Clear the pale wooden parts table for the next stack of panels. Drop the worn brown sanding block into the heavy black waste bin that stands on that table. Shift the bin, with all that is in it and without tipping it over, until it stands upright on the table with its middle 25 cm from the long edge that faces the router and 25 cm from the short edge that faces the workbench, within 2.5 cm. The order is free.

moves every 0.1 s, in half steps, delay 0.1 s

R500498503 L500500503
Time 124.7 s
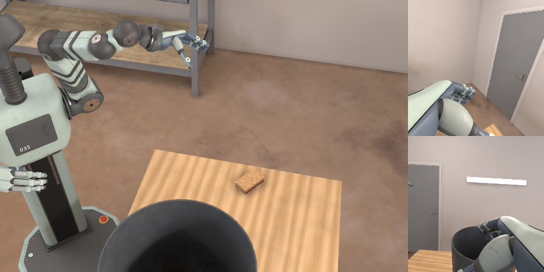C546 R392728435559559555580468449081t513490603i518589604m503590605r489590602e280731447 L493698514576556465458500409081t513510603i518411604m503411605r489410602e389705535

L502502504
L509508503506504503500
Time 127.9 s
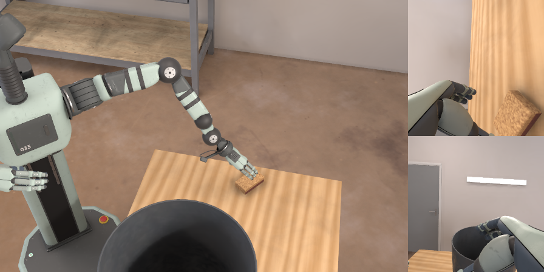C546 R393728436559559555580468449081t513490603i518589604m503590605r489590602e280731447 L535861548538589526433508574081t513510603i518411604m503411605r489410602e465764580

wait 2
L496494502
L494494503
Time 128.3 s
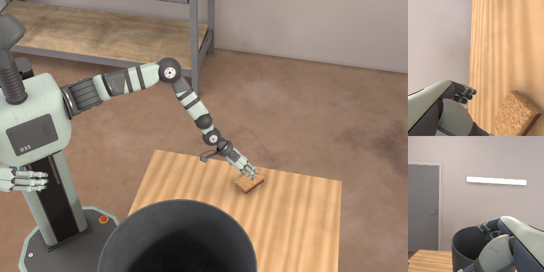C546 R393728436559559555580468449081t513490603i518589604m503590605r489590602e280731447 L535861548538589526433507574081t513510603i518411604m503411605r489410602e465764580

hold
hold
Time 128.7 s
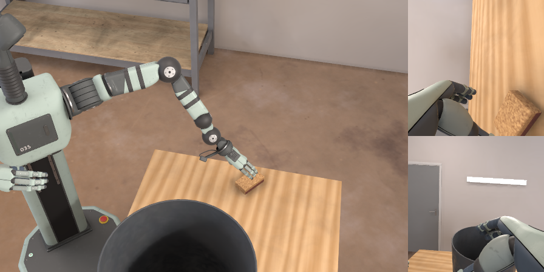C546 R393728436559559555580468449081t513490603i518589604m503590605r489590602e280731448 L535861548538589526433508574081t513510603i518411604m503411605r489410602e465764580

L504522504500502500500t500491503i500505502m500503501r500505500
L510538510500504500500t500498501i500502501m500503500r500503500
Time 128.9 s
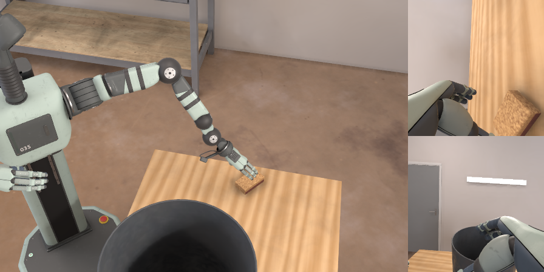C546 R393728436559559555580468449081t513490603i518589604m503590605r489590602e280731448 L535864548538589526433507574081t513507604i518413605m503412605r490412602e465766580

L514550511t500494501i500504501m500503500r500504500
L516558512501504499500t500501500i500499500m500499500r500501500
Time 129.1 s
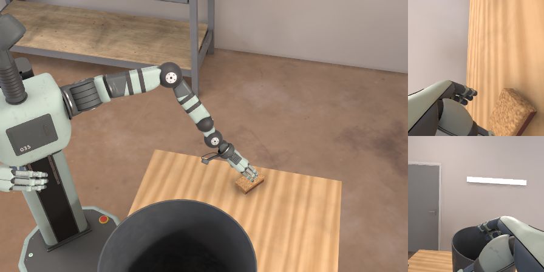C546 R393728436559559555580468449081t513490603i518589604m503590605r489590602e280731448 L538871550538589525434507575076t513504605i518417606m503414605r490415602e466771578

L514558511t500499500i500501500m500502500r500503500
L512552511t500497501i500498500m500501500r500502500
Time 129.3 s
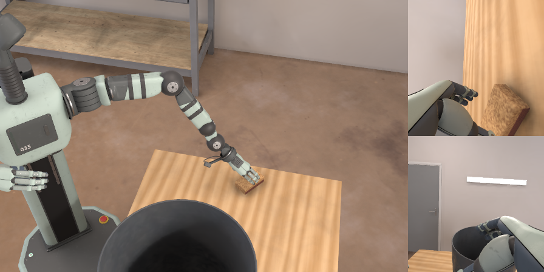C546 R393728436559559555580468449081t513490603i518589604m503590605r489590602e280731448 L540876550539589525435507576077t513504605i518417606m503413606r490415602e467777572

L509544511t500486502i500504501m500505500r500503500
L503532508t500500499i500497499m500501500
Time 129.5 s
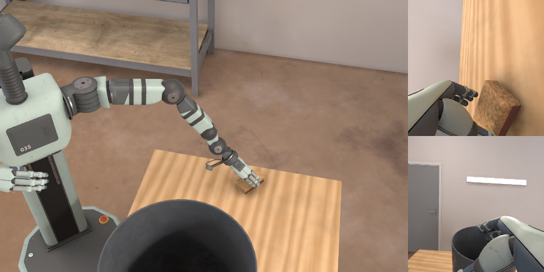C546 R393728436559559555580468449081t513490603i518589604m503590605r489590602e280731448 L541881551539589525435507576071t513500606i518418606m503415606r490417602e467783569

L500518506t500500499i500501499m500504500r500505500
L500508503t500500499i500495499m500506500r500507500
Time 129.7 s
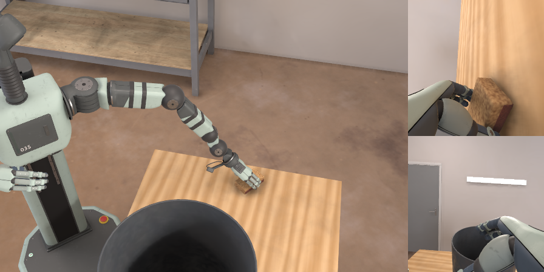C546 R393728436559559555580468449081t513490603i518589604m503590605r489590602e280731448 L541884551539589525435507576070t513499605i518417606m503417606r490419602e467786568

Lt500494499m500509500r500510500
Lt500491499m500510499r500505500
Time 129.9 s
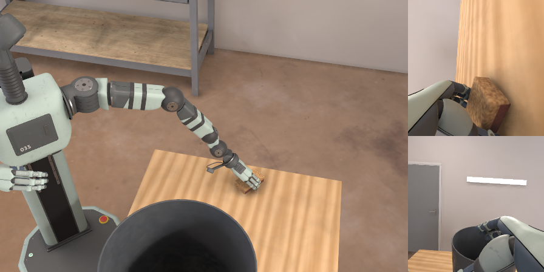C546 R393728436559559555580468449081t513490603i518589604m503590605r489590602e280731448 L541884552539589525435507576067t513497605i518414605m503422606r490424602e467786567

Lt500495500i500507501m500501499r500500501
Lt501477499i500518503m500504500r500499500
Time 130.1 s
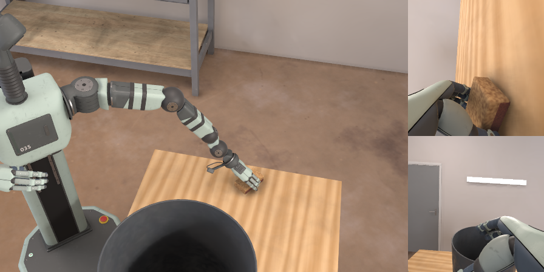C546 R393728436559559555580468449081t513490603i518589604m503590605r489590602e280731448 L541884552539589525435507576062t513495605i518418606m503424605r489424603e467786567

Lt502461493i499526501m500509499r500504500
Lt502459490i499523500m500513499r500508500
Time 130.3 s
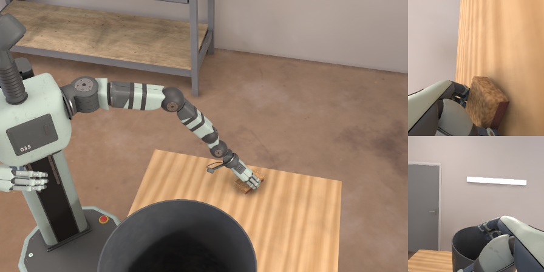C546 R393728436559559555580468449081t513490603i518589604m503590605r489590602e280731448 L541884552539589525435507576057t513493605i517423607m503424605r489424602e467786567

L494486497t503457487i500523498m500516498r500509500
L493472490
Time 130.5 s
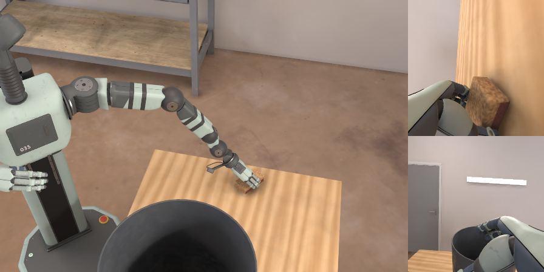C546 R393728436559559555580468449081t513490603i518589604m503590605r489590602e280731448 L541883551539589525435507576056t514493605i517425606m503425605r489425602e467785568

L487448476497502500500i500521498
L477428461497504500500t501457486
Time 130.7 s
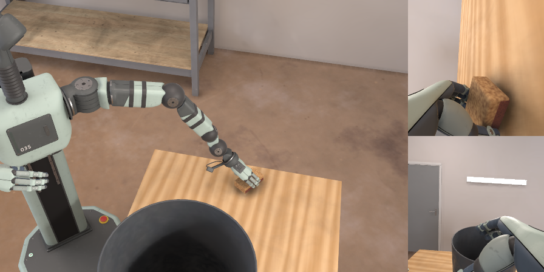C546 R393728436559559555580468449081t513490603i518589604m503590605r489590602e280731448 L540878549539589524436508576056t515493605i517425606m503425605r489425602e468780570

L472418454497506503500t500458488i500520499m501515498e489442558
Re503498500 L472416451496508504500t499464490i500517499m501513498e481468581
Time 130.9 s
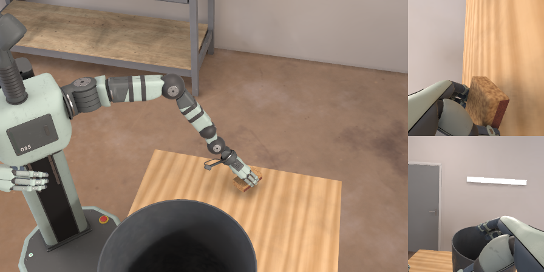C546 R393728436559559555580468449081t513490603i518589604m503590605r489590602e280731447 L537870544539589523437508577056t515493605i517425606m503425605r489425602e467773576

L472416448493510504500t498470494i500513500m501511499r501506500e471498585
L471418447493510504500t497475496i500509500m501508499r501505500e466536584
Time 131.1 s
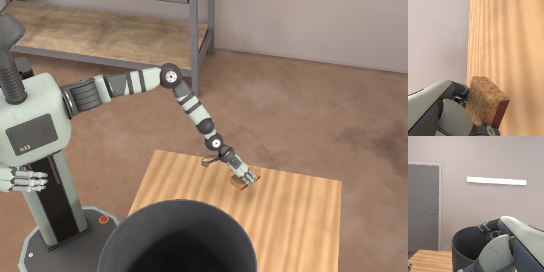C546 R392728436559559555580468449081t513490603i518589604m503590605r489590602e280731448 L534861539538591519440508579056t514493605i517425606m503425605r489425602e463772587

L472414445494510503500t497479497i500506500r501504500e469556564
L472410448494512503500t497481498e480542536
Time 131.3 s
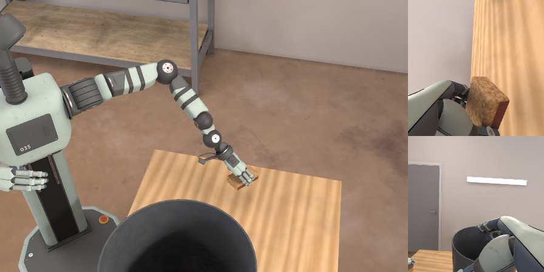C546 R393728436559559555580468449081t513490603i518589604m503590605r489590602e280731448 L531853532537592516442510581057t514494605i517424606m504424605r490425602e460779595

L469410448494512503500t498478497i500507500
L469412448494510503500t499466493i500514500m500512499r500506500
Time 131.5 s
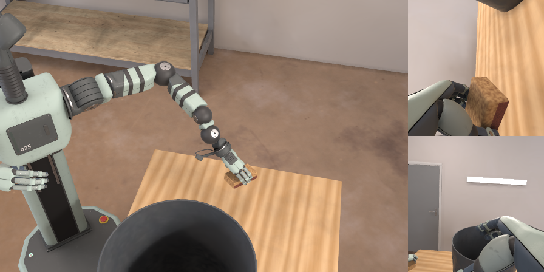C546 R393728436559559555580468449081t513490603i518589604m503590605r489590602e280731448 L528843526537592512446511584057t513494605i517424606m504424605r490425602e458781596

L469412448494510503500t501457488i500520499m500515498r500508499
L469412448494510503500t502457487
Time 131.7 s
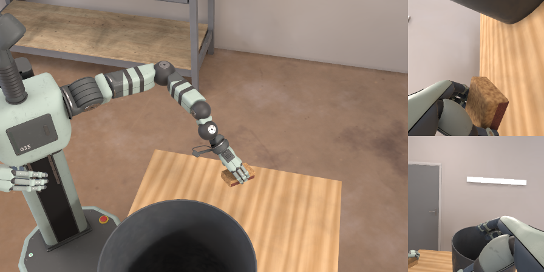C546 R393728436559559555580468449081t513490603i518589604m503590605r489590602e280731448 L525833520536593508449512585056t513493605i517425606m503425605r489425602e459779595

L468414447494510503500t502455485i500523497m500519497
L468414447494510503500r501509500
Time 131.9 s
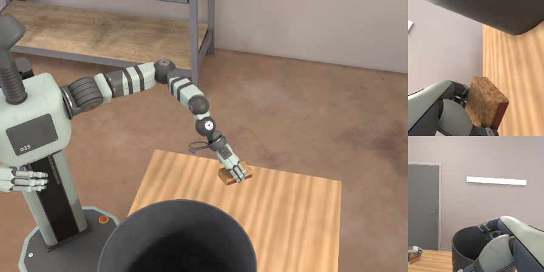C546 R393728436559559555580468449081t513490603i518589604m503590605r489590602e280731448 L522824514535594505453513587056t513493605i518425606m503425605r489425602e461774593

L468414447494510503500t502458488i500521498m501517498
L468414447493510502500t501463491i500517499m501514499r501508500
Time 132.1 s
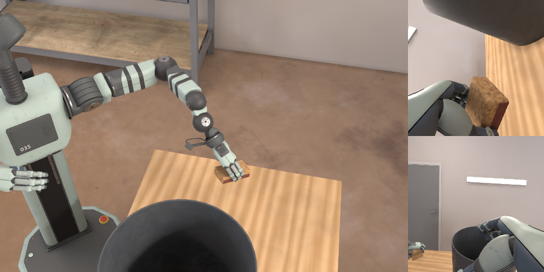C546 R393728436559559555580468449081t513490603i518589604m503590605r489590602e280731448 L519815508534594501456515589056t513493605i518425606m503425605r490425602e462768590

L469414445493510502500t500470494i500512500m501511499r500504500
L469416445493512502500t499479497i500507500m500509499r500503500
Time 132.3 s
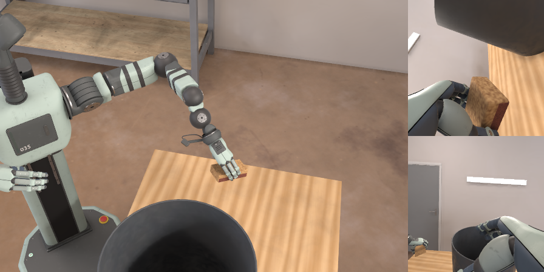C546 R393728436559559555580468449081t513490603i518589604m503590605r489590602e280731448 L515805501534594497459517590056t513494605i518425606m504425605r490425602e462762587

L468416444493512502500t499485499i500504500m500507500r500502500
L468416444493510502500i500503500m500508500r500504500
